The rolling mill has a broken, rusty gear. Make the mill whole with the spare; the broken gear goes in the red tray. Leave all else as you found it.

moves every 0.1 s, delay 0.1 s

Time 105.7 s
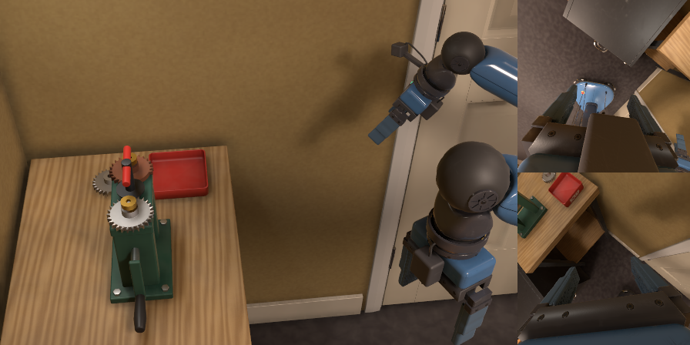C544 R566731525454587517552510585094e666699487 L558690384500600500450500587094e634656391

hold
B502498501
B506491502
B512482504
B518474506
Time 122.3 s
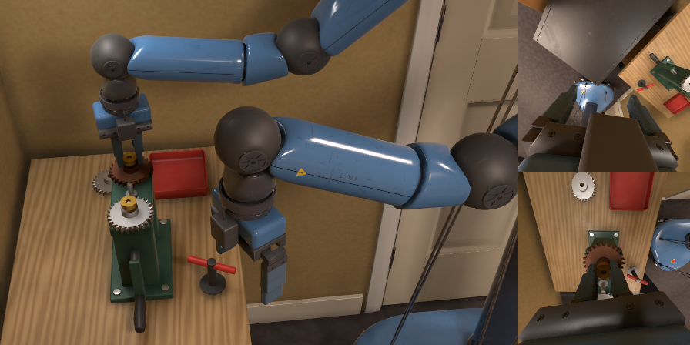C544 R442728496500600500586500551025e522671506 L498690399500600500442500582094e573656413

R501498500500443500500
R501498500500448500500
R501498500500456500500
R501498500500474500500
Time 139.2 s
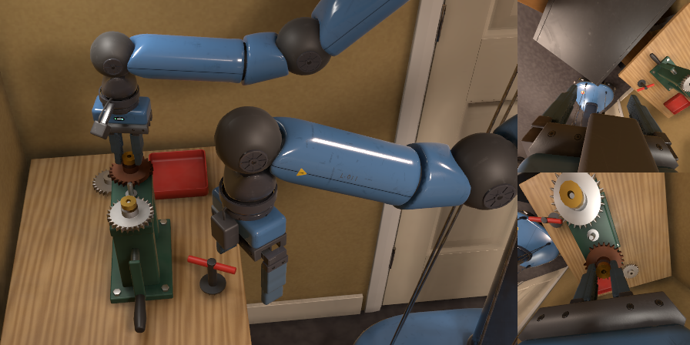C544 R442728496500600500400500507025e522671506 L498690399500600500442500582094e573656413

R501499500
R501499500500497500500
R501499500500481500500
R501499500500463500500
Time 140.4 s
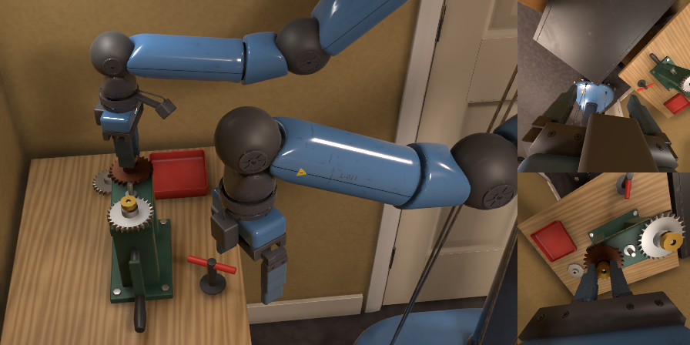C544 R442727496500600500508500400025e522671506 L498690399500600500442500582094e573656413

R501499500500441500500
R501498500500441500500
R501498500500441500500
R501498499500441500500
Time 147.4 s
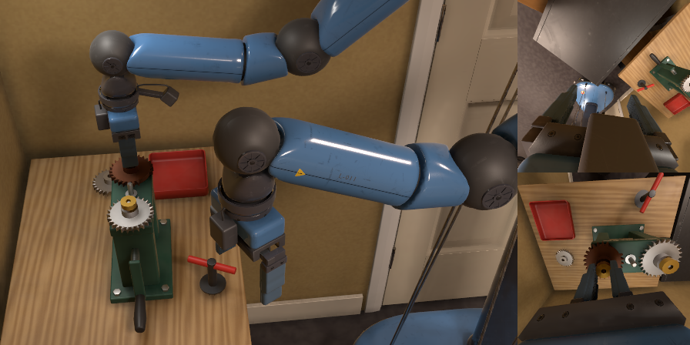C544 R442727496500600500544500410025e522671506 L498690399500600500442500582094e573656413

R501497500500442500500
R501497500500442500500
R501497500500442500500
R501497500500442500500
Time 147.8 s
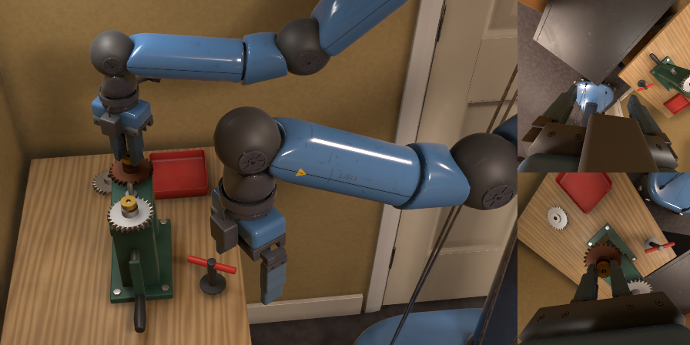C544 R442727496500600500597500478025e522671506 L498690399500600500442500582094e573656413

R501497500500442500500
R501496500500443500500
R501496500500443500500
R501497500500442500500
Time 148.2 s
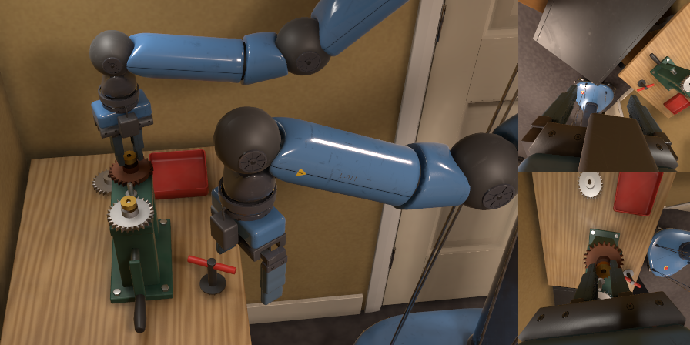C544 R442726496500600500580500561025e522671506 L498690399500600500442500582094e573656413

R501500500500445500500
R501500500500451500500
R500500500500465500500
R500500500500484500500
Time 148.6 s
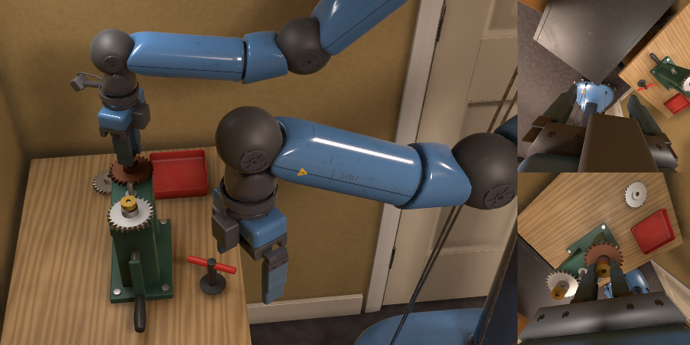C544 R443726496500600500514500599025e522671506 L498690399500600500442500582094e573656413

hold
hold
hold
hold
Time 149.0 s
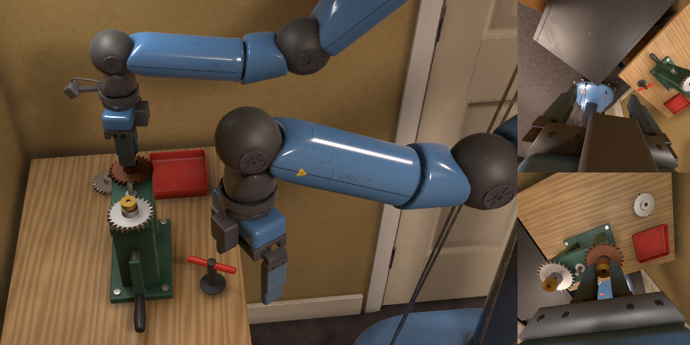C544 R442726496500600500507500600025e522671506 L498690399500600500442500582094e573656413

R501495500
R502490501
R508487502500502500500
R517488505500503500500
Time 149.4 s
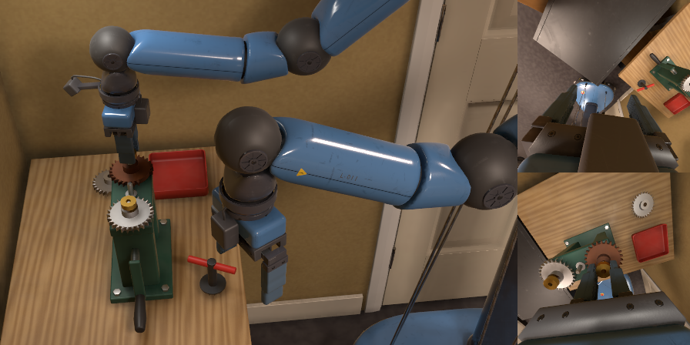C544 R443723496500600500507500600025e523672506 L498690399500600500442500582094e573656413

R530499509500506500500
R540513512500509500500
R541529512500510499500
R535542510500511499500
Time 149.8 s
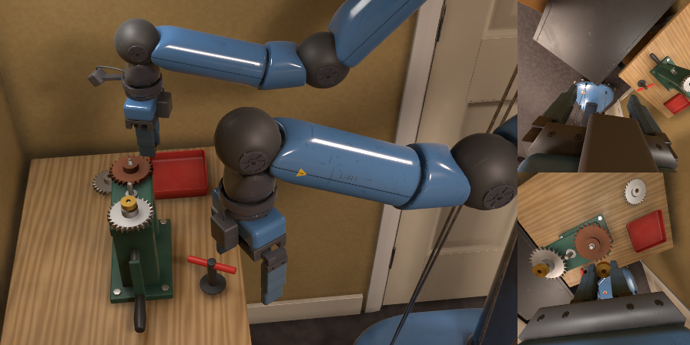C544 R457726500499600500518500598025e537684509 L498690399500600500442500582094e573656413

R526551507500511500500
R519555505500511500500
R514556504500511500500
R511556503500511500500
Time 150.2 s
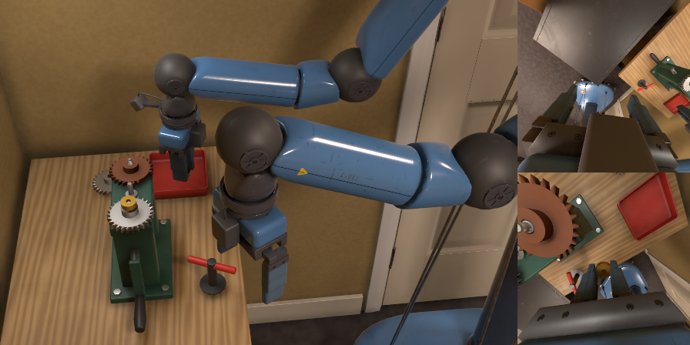C544 R468749503500600500534500594025e548690511 L498690399500600500442500582094e573656413

R508556503500510500500
R506554502500509501500
R504545501500506501500
R502536501500503501500
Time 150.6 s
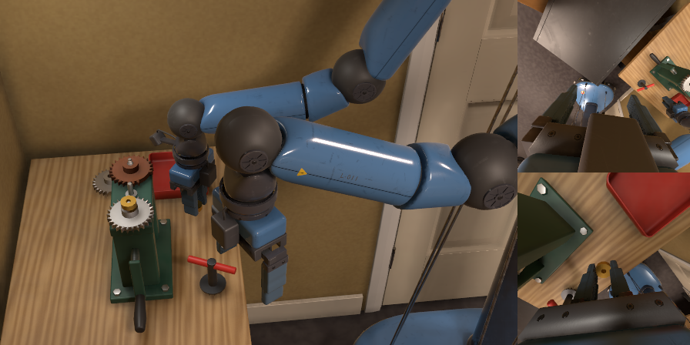C544 R471773504501600500547500588025e546690511 L498690399500600500442500582094e573656413

R500525500500502501500
R500516500500501500500
R500506500
R500501500
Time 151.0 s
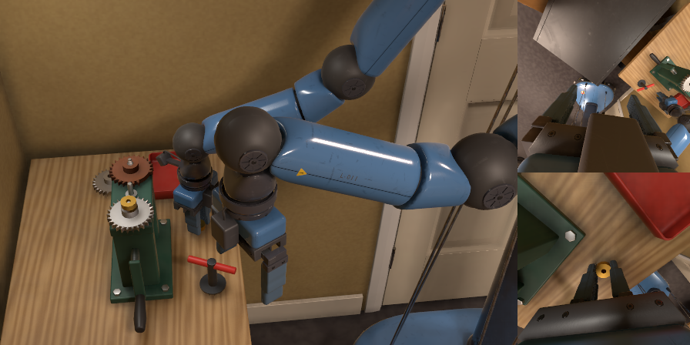C544 R471783504500600500550500587025e542687511 L498690399500600500442500582094e573656413

hold
hold
R500500500500500500512
hold
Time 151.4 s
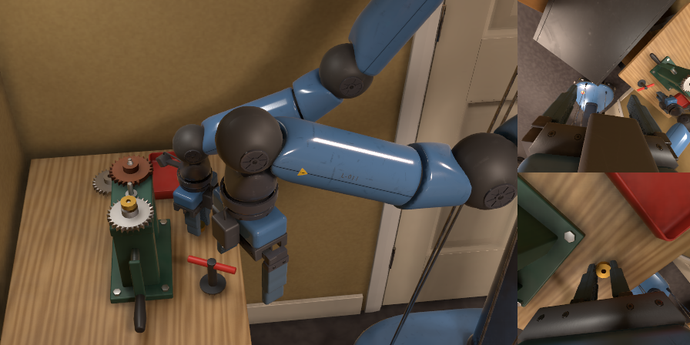C544 R471783504500600500550500587025e542687510 L498690399500600500442500582094e573656413

hold
hold
R500500500
hold
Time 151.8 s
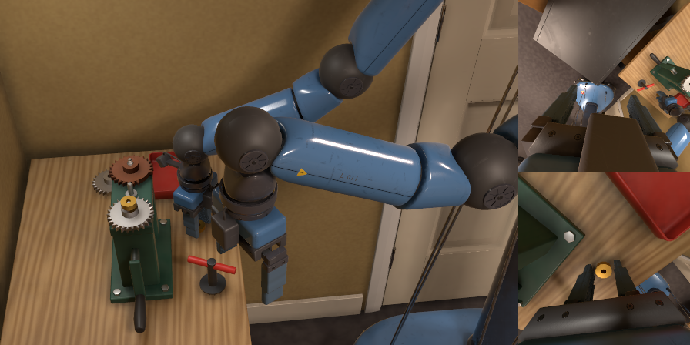C544 R471784504500600500550500587037e541687510 L498690399500600500442500582094e573656413

R500498500500500500503
R500492500
R501484500
R500470500501498502500
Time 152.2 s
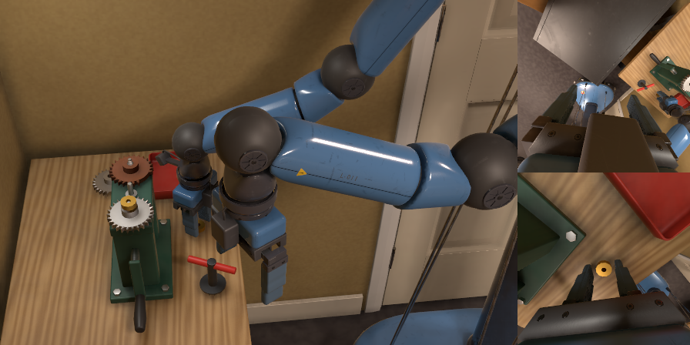C544 R471780504500600500550500587040e544688511 L498690399500600500442500582094e573656413

R499455500501497505503
R499443501502496507500
R497437501503494509500
R492436499503493510500
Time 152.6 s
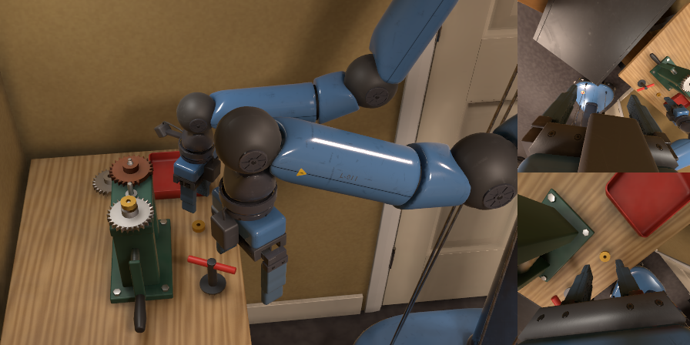C544 R470756504489599503544502590043e556694511 L498690399500600500442500582094e573656413

R487436496504493511504
R477439493505493511500
R468443491505493511500
R459453487505493511500
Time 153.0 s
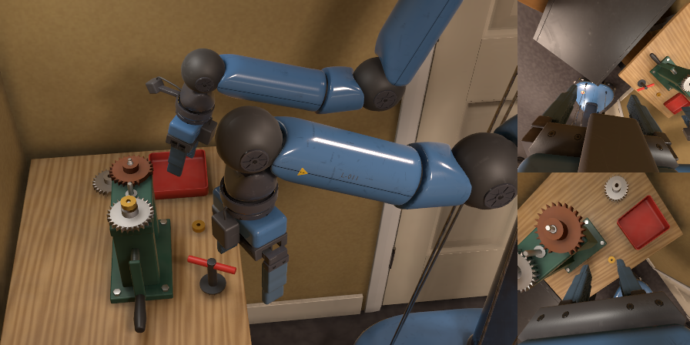C544 R461730502472596507533502594047e554693509 L498690399500600500442500582094e573656413

R454464485505494511503
R461477487504495508500
R474488491502497505500
R487495496
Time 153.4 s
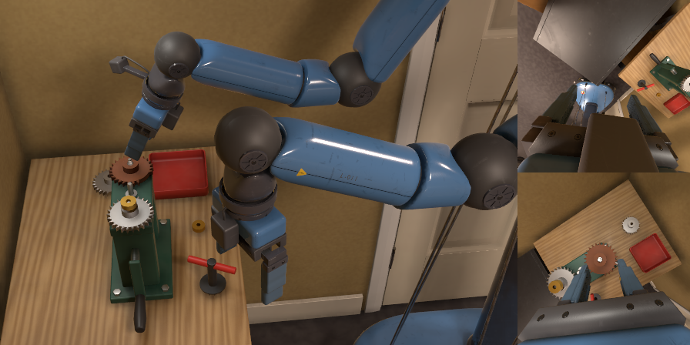C544 R444719497461591510526500597050e543688506 L498690399500600500442500582094e573656413

R496498499
R499499500500500501500
hold
hold
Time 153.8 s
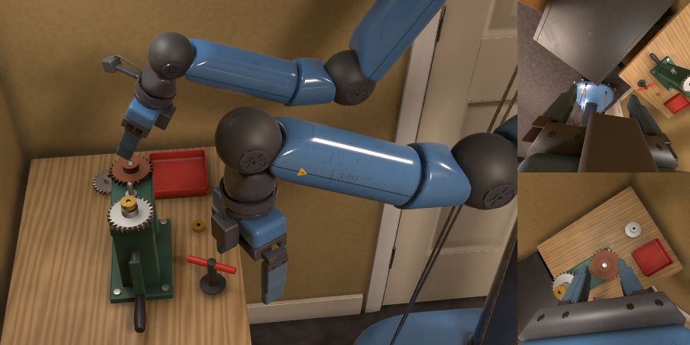C544 R443718496460591511526500597050e542687505 L498690400500600500442500582094e573656413

hold
R498507500
R496514500500499500500
R495520501
